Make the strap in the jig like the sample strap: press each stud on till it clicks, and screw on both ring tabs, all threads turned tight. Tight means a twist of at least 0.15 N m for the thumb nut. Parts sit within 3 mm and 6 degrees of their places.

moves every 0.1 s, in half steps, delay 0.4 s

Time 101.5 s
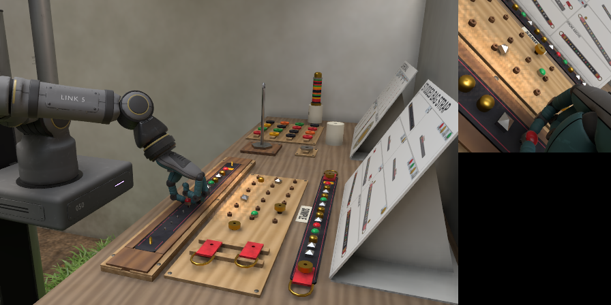C517 R477581443500600500595500468005t515526590i516549592m506537556e377522427

hold
hold
Rt500501500i500498499
R500498500t501500500i500499500
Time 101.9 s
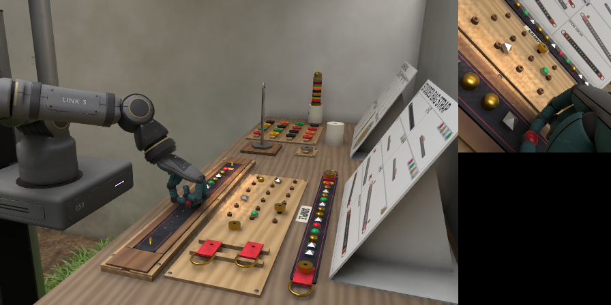C517 R477583444500600500595500468005t515526590i516549592m506537556e378523426

Rt500499500i500501500
Rt500498500i500502500
Rt499497500i500503500
Rt499497500
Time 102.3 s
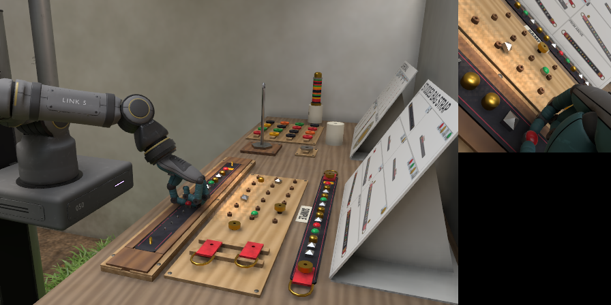C517 R477583444500600500595500468005t515525590i516549592m506537556e378523426

Rt499493501i499509500m500500503
Rt500497500m500499505
Ri499506499m500500505
hold
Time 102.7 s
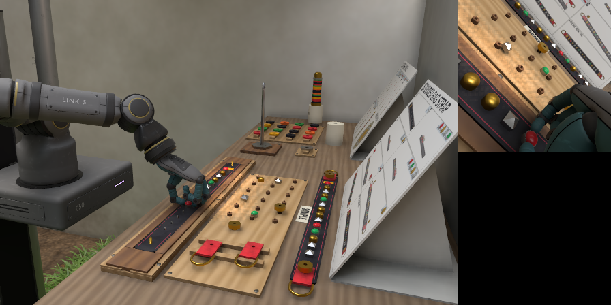C517 R477582444500600500595500468008t515523591i516551592m506537556e377522426

R502498499m499500502
R502494499
R502488499
R500482500m500500501e496500499
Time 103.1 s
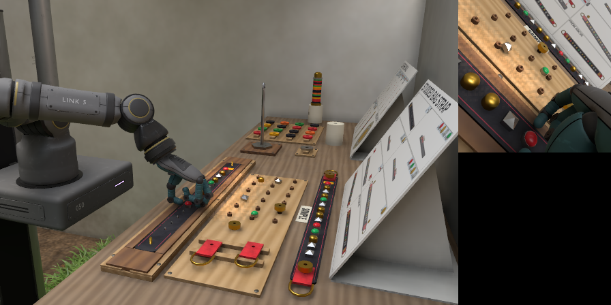C517 R477582444500600500595500468016t514519591i515559592m506536560e377522426

R491482503
R472488510
R464498513
R474502509
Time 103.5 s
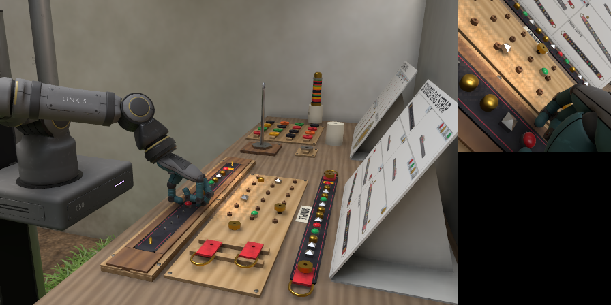C517 R477582444500600500595500468016t514519591i514560591m505536562e378522426

R489508504
R500512500
R502516499
R504520499
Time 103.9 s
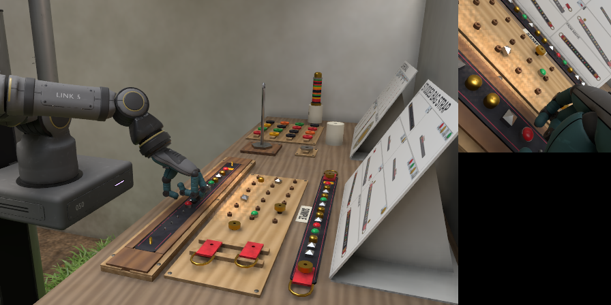C517 R474579445500600500595500468016t514519591i514560591m505536562e374522427

R502522499
Ri499501503
Ri499502505
hold
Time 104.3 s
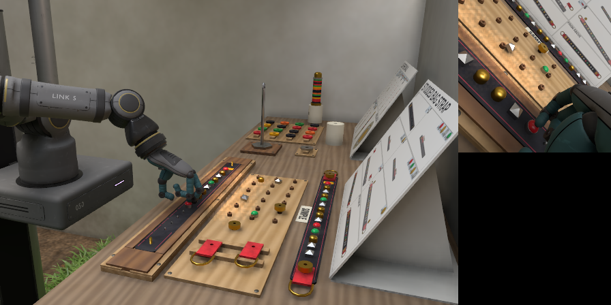C517 R472581446500600500595500468016t514519591i515559590m505536562e373522427

Ri499503506
R498516501i498504507
R500508500i498505507
R506494500
R527486497i498506507
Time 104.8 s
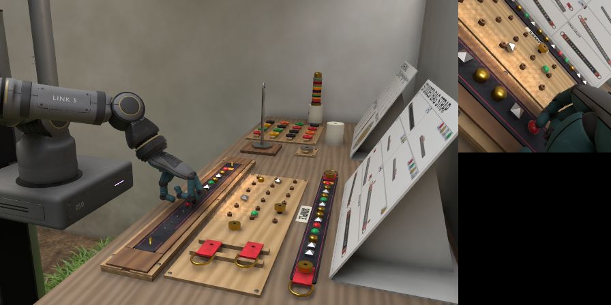C517 R473581445501600500595499468015t514519591i515557588m505536562e373522427

R561486491i498507505e560500489
R593488486i499504501e589504487
R609492484i501498497e605508490
R615498484i501496496e607508498
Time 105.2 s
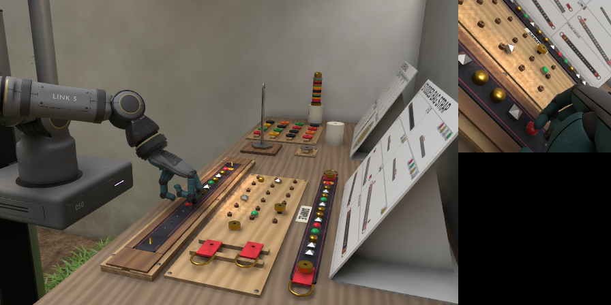C517 R473580445501600500595499468015t514519591i514557592m505536562e373522427

R617500484e606512505
R611502484e599518509
R601504485
R577510490
